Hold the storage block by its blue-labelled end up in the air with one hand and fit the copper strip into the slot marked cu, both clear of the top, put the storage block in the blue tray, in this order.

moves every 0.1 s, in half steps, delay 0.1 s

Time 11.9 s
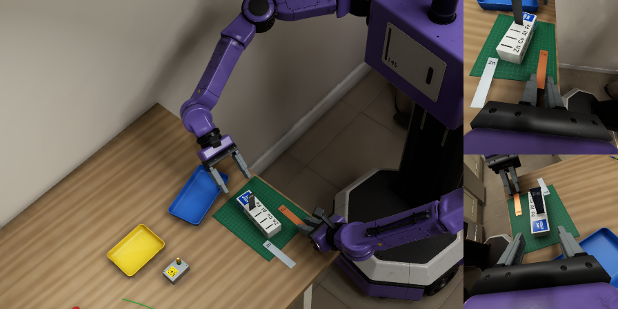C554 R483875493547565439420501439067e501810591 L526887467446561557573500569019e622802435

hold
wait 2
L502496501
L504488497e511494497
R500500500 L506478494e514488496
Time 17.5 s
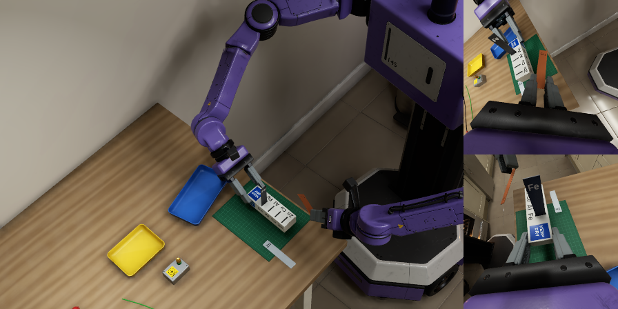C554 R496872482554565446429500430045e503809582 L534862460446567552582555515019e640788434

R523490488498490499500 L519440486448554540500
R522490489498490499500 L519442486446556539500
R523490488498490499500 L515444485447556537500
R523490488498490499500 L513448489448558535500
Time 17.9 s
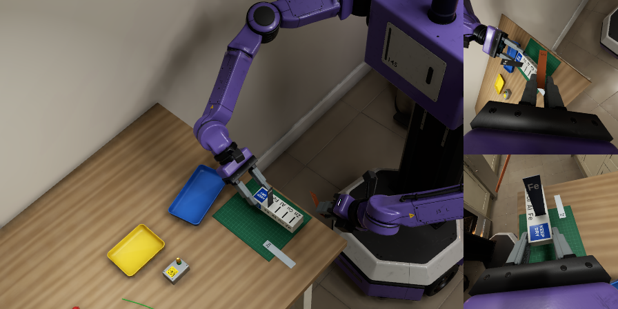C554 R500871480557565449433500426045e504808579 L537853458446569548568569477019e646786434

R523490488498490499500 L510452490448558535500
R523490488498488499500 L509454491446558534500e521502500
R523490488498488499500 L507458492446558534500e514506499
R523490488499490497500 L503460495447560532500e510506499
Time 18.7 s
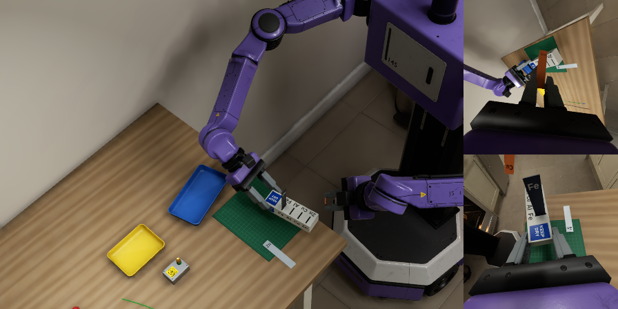C554 R507868475563564456443500418045e507809572 L540838455447575539498545411019e652786434

R523490488498490499500 L484486507454556525500
R522490489499488497500 L477498512461546520500
R520492488499490497500 L473514515473532515500
R517492491499492497500 L474524518483520509500
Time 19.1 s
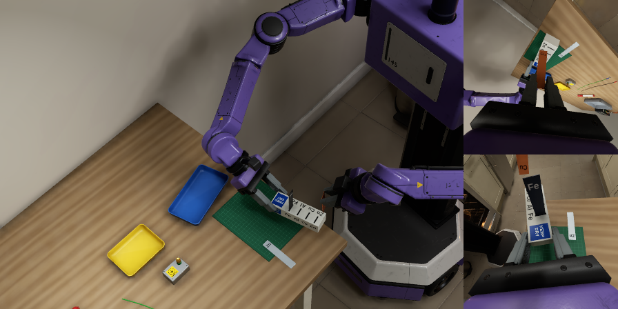C554 R512867473566564461449500414045e509809567 L537835456449578535459513410019e648785434

R513494493498494499500 L482522513493510505500
R511494497 L490516510
L495508504499500502500
hold
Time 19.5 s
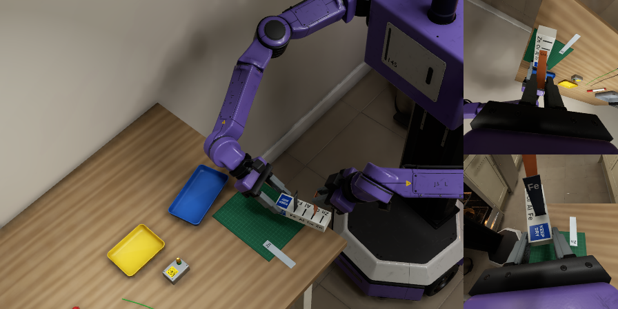C554 R513866472568564463452500412045e510809566 L534839458449579534453508412019e645786434

hold
R500498500
hold
R500498500501498498500
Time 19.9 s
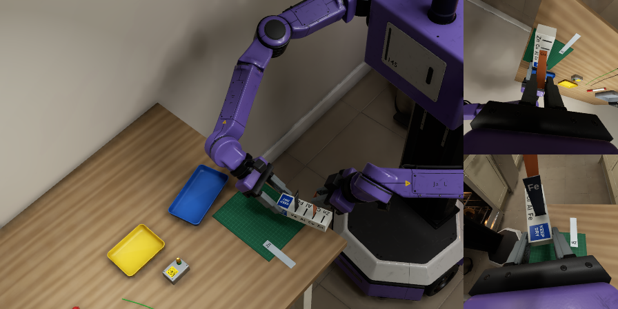C554 R514866472568564463452500412045e510809566 L533839458448579534453507412019e645786434

hold
hold
hold
L500500500
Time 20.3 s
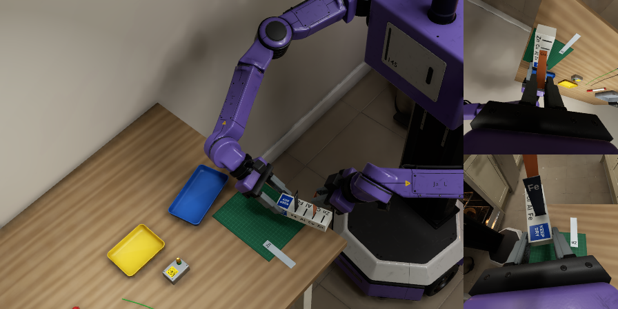C554 R514866472568564464453501412045e511809565 L533839458448578534453507412019e645786434

L500504500497502501500
L499508502
L497510501496502503500
L497510501497500501500
L500510500
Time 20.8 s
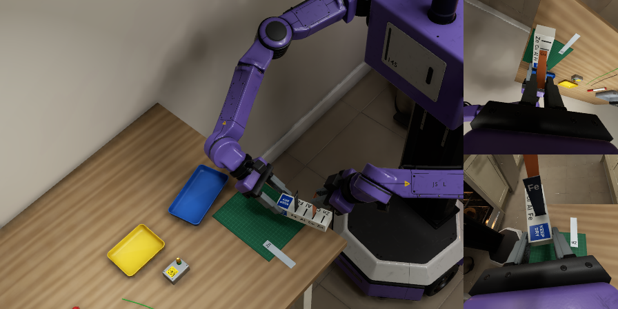C554 R514866472568564464453501412045e511809565 L533840458448579533453506412019e645786434

L500508500
hold
L499502497
L500502500499500502500
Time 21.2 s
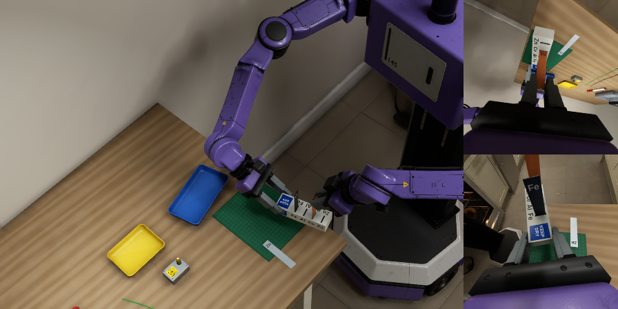C554 R514866472568564464453501412045e511809565 L533842458448579533453505412019e644786434

L502504501496500503500
L503504504494500503500
L503502506491500504500e508506498
L505502507493500505500
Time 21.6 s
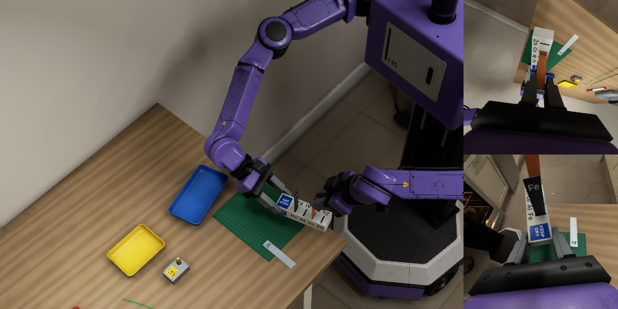C554 R514866472568564464453501412045e511809565 L533842458447579531453503412019e645786434

L503502506494500503500
L504502505496500503500
hold
hold
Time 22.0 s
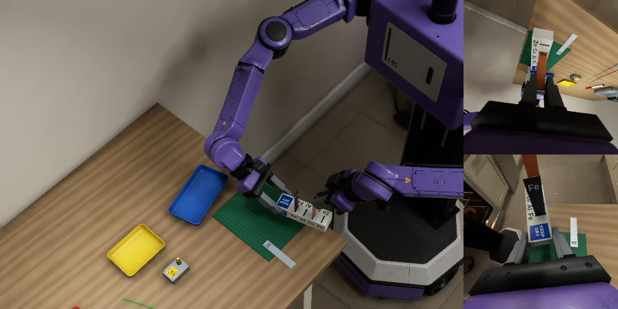C554 R514866472568564464453501412045e511809565 L533843459445579528453499412019e646787433

hold
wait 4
L500502500
L500506500
L500510500
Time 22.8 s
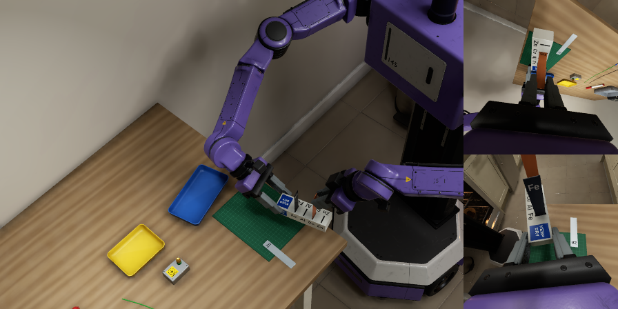C554 R514866472568564464453501412045e511809565 L533843459445579528453498412019e646787433

L502514501
L502518501
L502518501502498501500
L500514500
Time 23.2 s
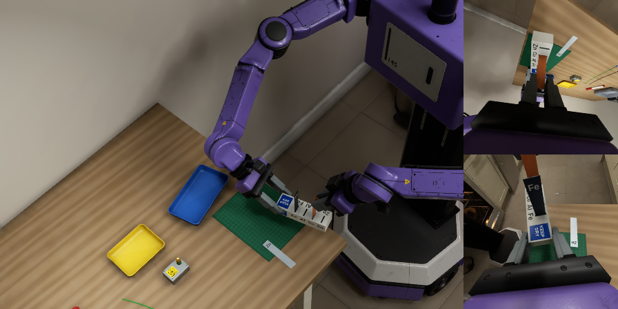C554 R514866472568564464453501412045e511809565 L534846459445579528453498412019e646788433

L500510500
hold
hold
hold
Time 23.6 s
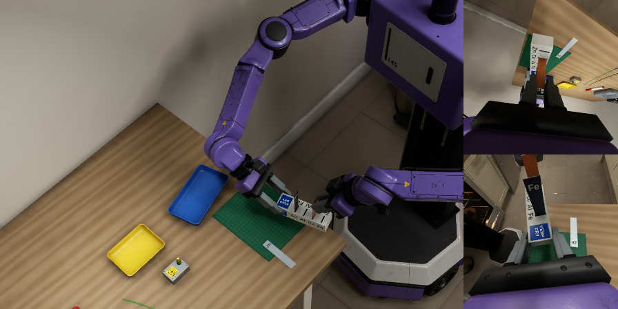C554 R514866472568564464453501412045e511809565 L533848459445579528453499411019e646789433

L501500503500500500513
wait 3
L500498500
L503496499
L506490497500500500508
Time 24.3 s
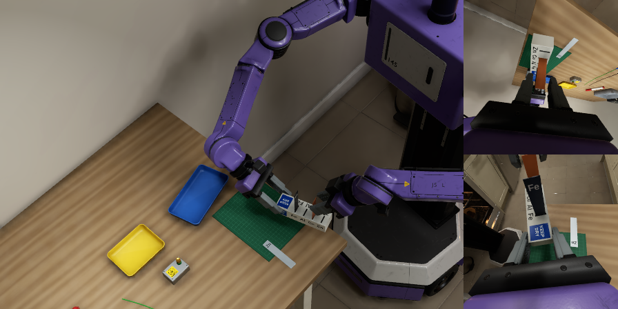C554 R514866472568564464453501412045e511809565 L533848459445579528453499411032e646788433

L515482494
R501498503498502499500 L522474489500500500512
R495498504498506499500 L535466483
R487498507498514499500 L548462476500500500508
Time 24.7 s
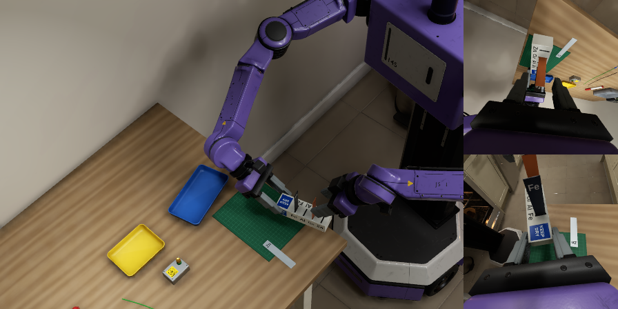C554 R514866472568564464453500412045e510809566 L536845458445579528454499411049e650788433

R474500513499526497500 L558466470
R461502520499538497500 L561470470500500500503
R446506527499550497500 L550480475
R436506533498560499500e468482599 L537486484e528508504
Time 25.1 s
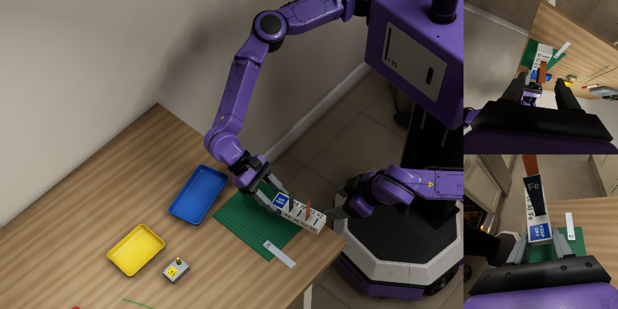C554 R509867474561564453439501421045e505807576 L545839453444578528454499411060e661790434

R428508538498564499500 L521494491e520510502
R426508541497566496500 L509498496
R424508545497564496500e487492593
R424506547498564499500e492490585
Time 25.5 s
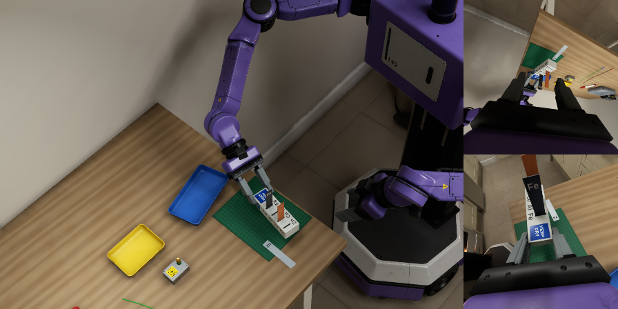C554 R497869480539563433413501450045e501805593 L549838451445578528454499411060e663791434

R423504548498564499500
R423506551498564499500
R423506551498566499500
R424508554498566499500
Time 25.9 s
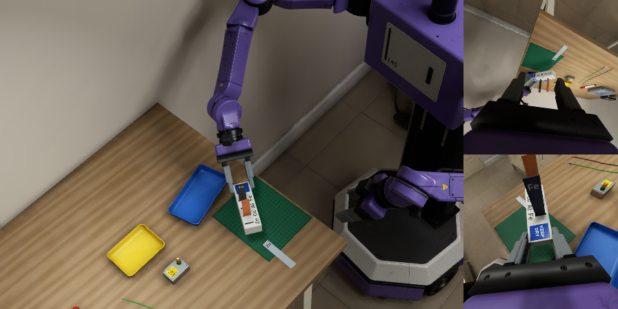C554 R485870487514563424402501483045e501802602 L549838451445578528454499411060e663791434

R425508556498564499500
R426508559498562499500
R428506558500558500500e531398437
R436504553500552500500e538404420
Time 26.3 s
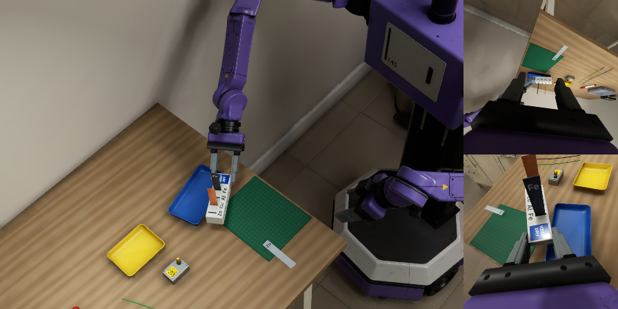C554 R472872496484563424402502522045e503789603 L549838451445579528454499411060e663791434

R449502542500540500500e534430427
R466500529500528500500e525458447
R480498516e515480469
R492498507501506503500e506492485
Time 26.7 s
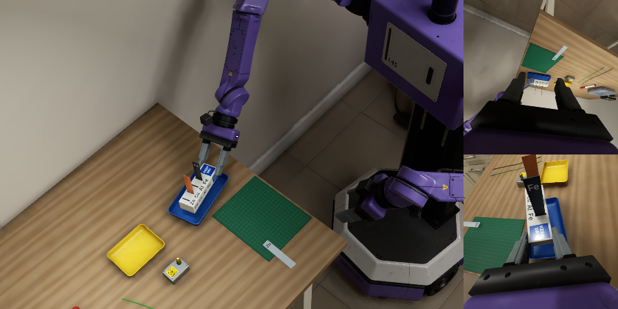C554 R462873505464563431412502548045e509775590 L549838451445578528454499411060e663791434

Re503498495
hold
hold
hold
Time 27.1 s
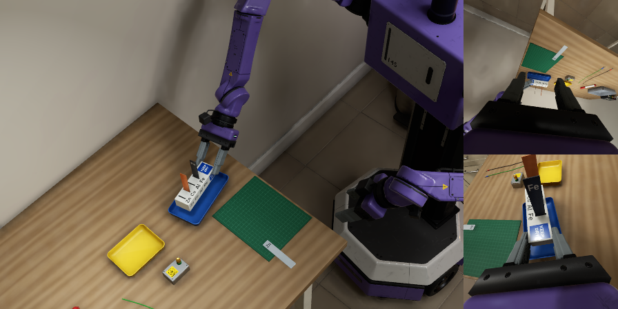C554 R461874505463564432413501549045e509775590 L549838451445579528454499411060e663791434

R500496500498500503500
hold
hold
hold
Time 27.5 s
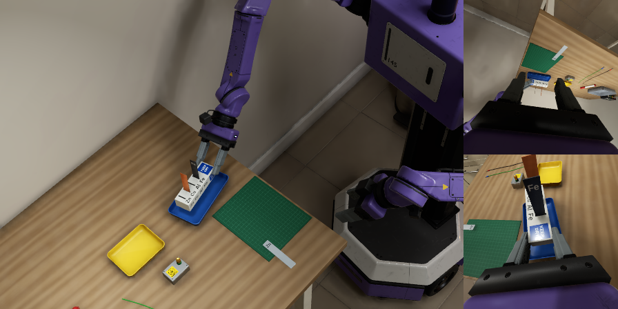C554 R461873505462563432413501549045e510775589 L549838451445579528454499411060e663792434

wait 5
R502504501
R502516501
R502532501
R500544500e492526477
